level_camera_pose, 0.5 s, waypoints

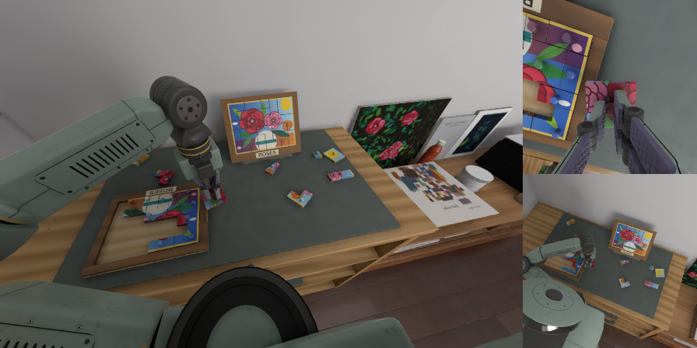R -135 377 286, 1 100 1, 86 -1 51, 9. Base. Camera 466, 0 73 68, 100 0 0
R466594322501600501586499551009 B500500500

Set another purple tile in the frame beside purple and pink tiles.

R436596306500600500596500529000
